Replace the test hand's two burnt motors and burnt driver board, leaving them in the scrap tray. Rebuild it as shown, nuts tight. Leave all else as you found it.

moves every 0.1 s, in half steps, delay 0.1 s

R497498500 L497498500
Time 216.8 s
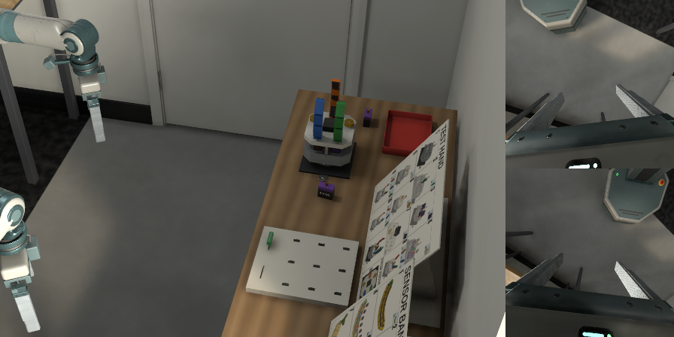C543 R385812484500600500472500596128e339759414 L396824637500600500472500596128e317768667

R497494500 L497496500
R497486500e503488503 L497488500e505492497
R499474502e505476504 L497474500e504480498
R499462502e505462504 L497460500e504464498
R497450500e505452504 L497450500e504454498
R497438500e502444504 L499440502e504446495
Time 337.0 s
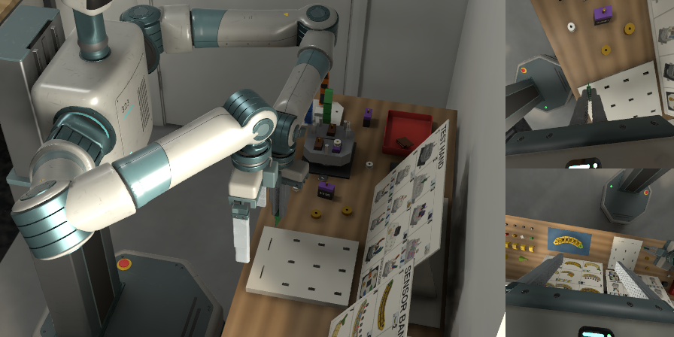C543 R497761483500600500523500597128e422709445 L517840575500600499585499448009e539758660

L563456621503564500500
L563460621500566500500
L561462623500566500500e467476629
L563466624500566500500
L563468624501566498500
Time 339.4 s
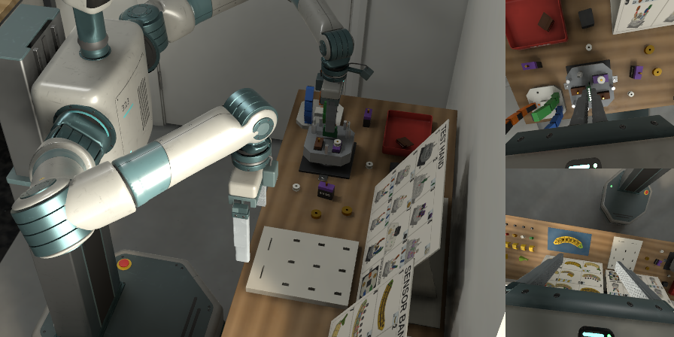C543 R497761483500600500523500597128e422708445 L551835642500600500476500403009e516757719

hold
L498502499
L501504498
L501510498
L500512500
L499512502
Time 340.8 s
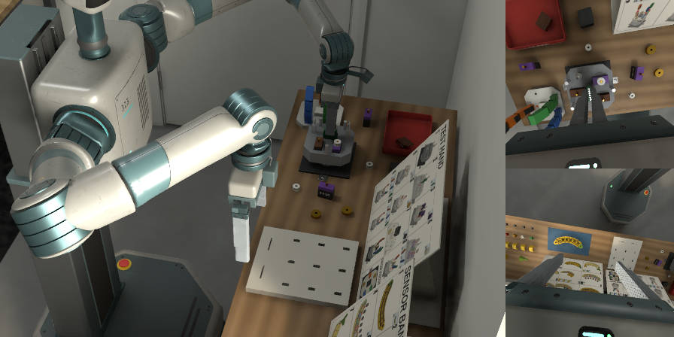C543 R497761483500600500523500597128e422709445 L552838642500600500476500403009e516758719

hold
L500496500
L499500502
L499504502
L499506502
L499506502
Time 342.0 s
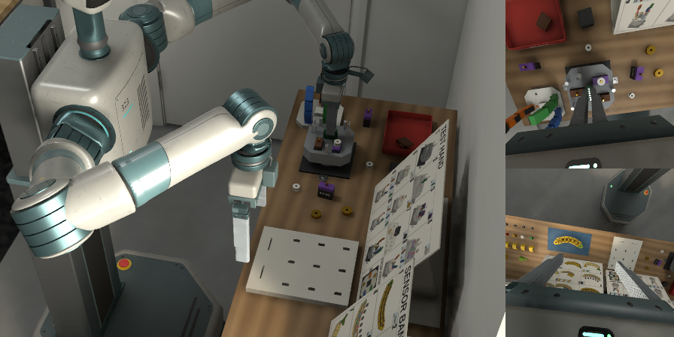C543 R497761483500600500523500597128e422709445 L552838642500600500476500403009e516758719

L496496502
L496500502
L497504500
L497508500
hold
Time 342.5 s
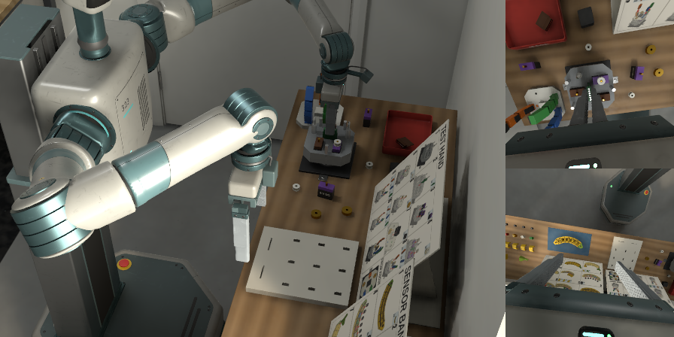C543 R497761483500600500523500597128e422708445 L552838642500600500476500403009e516758719

hold
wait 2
L499504502
L500508500
L500512500
L498510499
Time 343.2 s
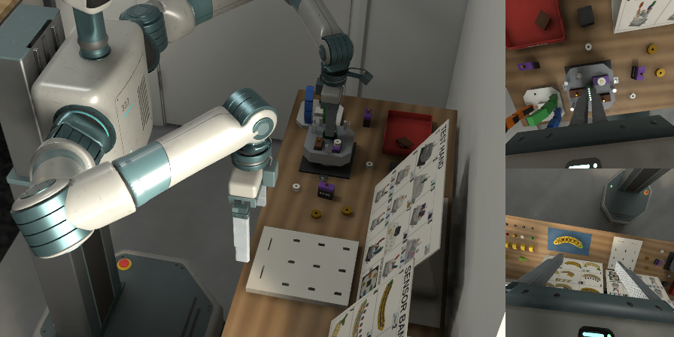C543 R497761483500600500523500597128e422708445 L552839642500600500476500403009e516759719

L497510500
L499508502
hold
hold
L500502500501500498513
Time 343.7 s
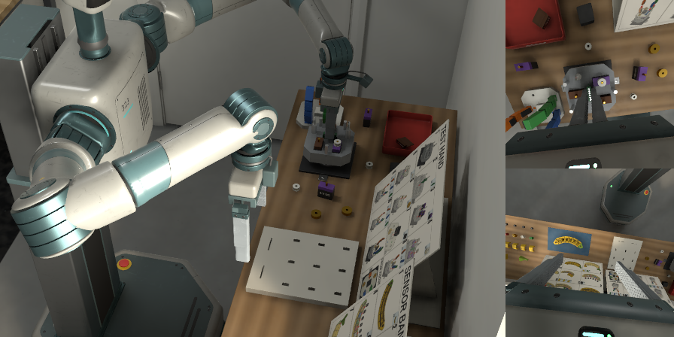C543 R497761483500600500523500597128e422708445 L551841642500600500476500403009e516760719

hold
L499502502
hold
L499498502
L499488502
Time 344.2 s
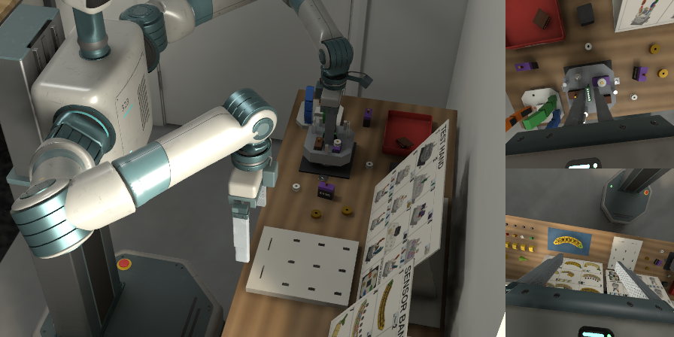C543 R497761483500600500523500597128e422709445 L552841642500600500476500403022e517760718

L499476502
L499470502
L497472500
L497482500
hold
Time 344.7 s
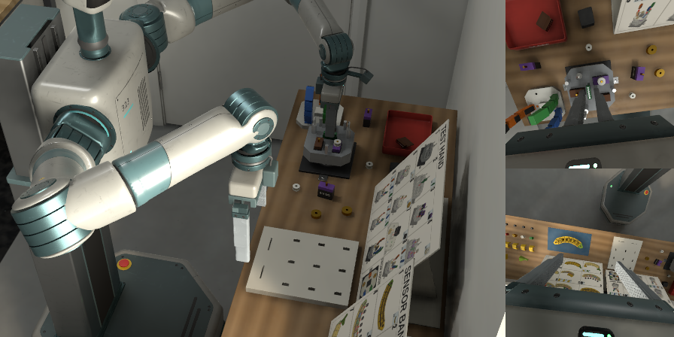C543 R497761483500600500523500597128e422708445 L552837642500600500476500403022e516758719

hold
hold
L497510500
L499522502
L499526502
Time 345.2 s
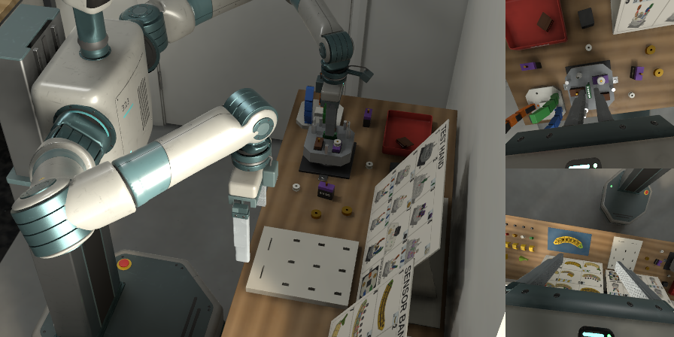C543 R497761483500600500523500597128e422708445 L552838642500600500476500403022e516759719

L499522502e503504497
hold
hold
L498500499
hold
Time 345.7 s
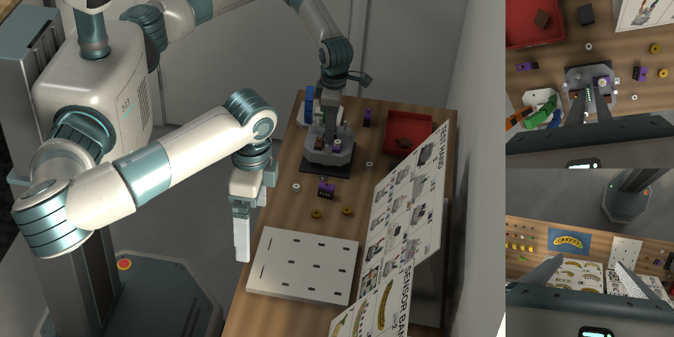C543 R497761483500600500523500597128e422709445 L552841642500600500476500403022e516759718

hold
hold
L499498502500500500478
hold
hold
hold
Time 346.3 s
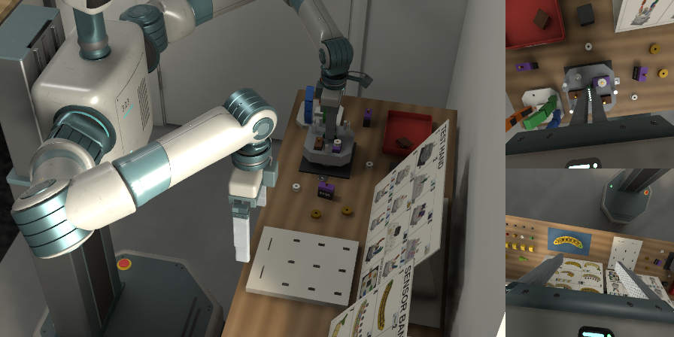C543 R497761483500600500523500597128e422709445 L552841642500600500476500403009e517759718

L499496502
L497494500
hold
L497498500
hold
L499502502
L499502502
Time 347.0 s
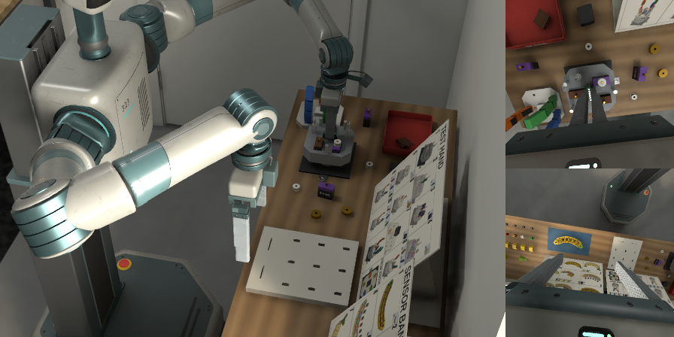C543 R497761483500600500523500597128e422709445 L552841642500600500476500403009e517759718

hold
hold
hold
L497500500500500500519
hold
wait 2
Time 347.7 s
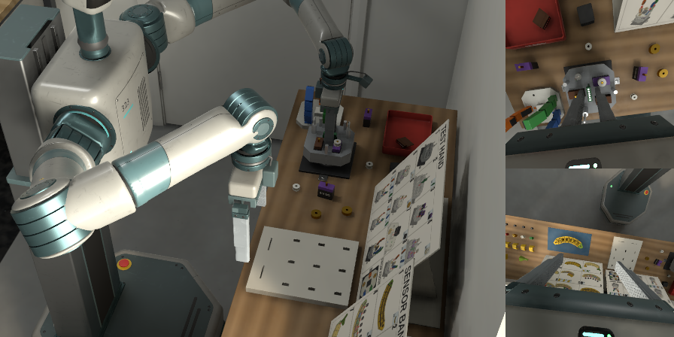C543 R497761483500600500523500597128e422709445 L551841642500600500476500403028e517759718

L499490502500496500500
L497472500500490500500
L493462496500466500500
L485462490498432499500
L480472486500402500500e504488495
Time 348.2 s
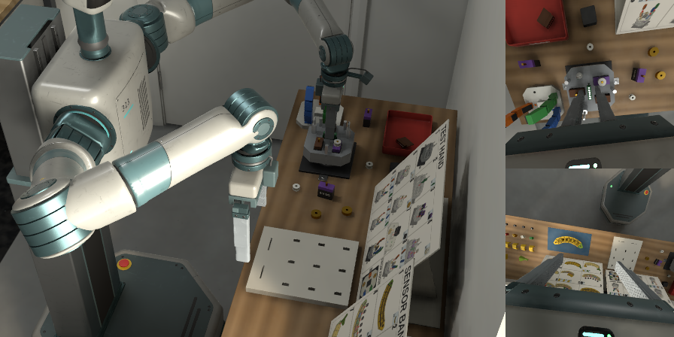C543 R497761483500600500523500597128e422709445 L551837642500600500487500401028e516758719

L479484485500386500500e505490494
L477492483500380500500e506492492
L476498482500378500500
L476502482500378500500
L477506483499378502500
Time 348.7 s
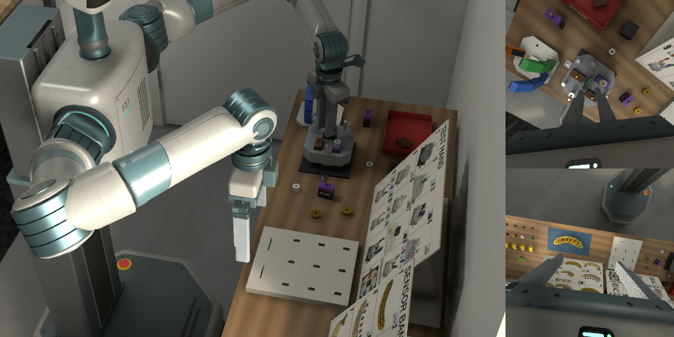C543 R497761483500600500523500597128e422709445 L547835638500600500564500423028e517756717

L479516488499394502500
L484530491500422500500e506512492
L490540494500452500500
L494544498
L496536499
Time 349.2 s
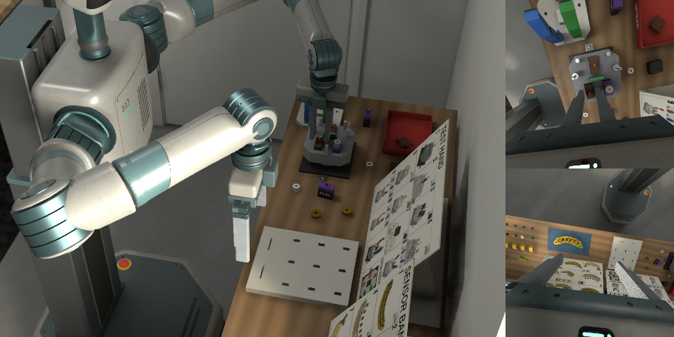C543 R497761483500600500523500597128e422709445 L544840636500600500597500474028e519759716

hold
hold
L499500502
hold
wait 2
L499498502500500500472
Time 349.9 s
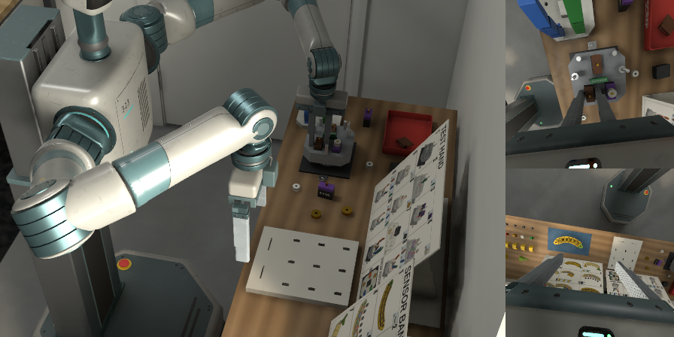C543 R497761483500600500523500597128e422709445 L543844636500600500597500476028e519761716

hold
hold
hold
L499496502
L497478500
L499454502
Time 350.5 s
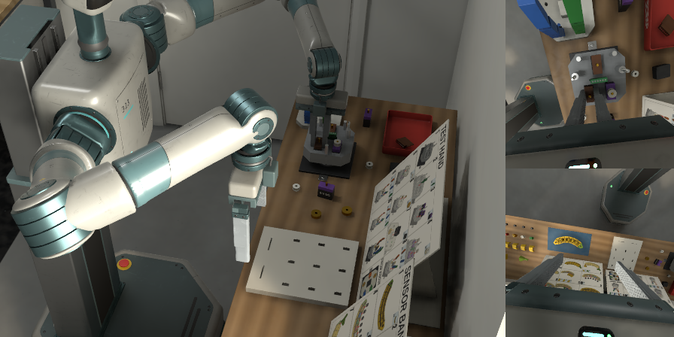C543 R497761483500600500523500597128e422709445 L543843636500600500597500476019e519761716

L502428501
L508412506
L524408518
L545414530e491458508
L571430547
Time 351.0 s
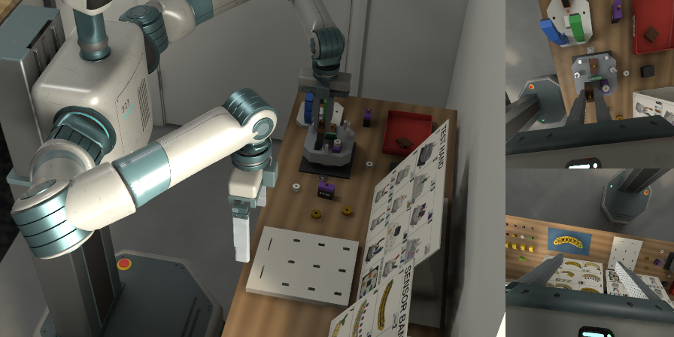C543 R497761483500600500523500597128e422709445 L547827638500600500597500476019e517753717

L590448561
L604468569
L613484574
L615498574
L615512574
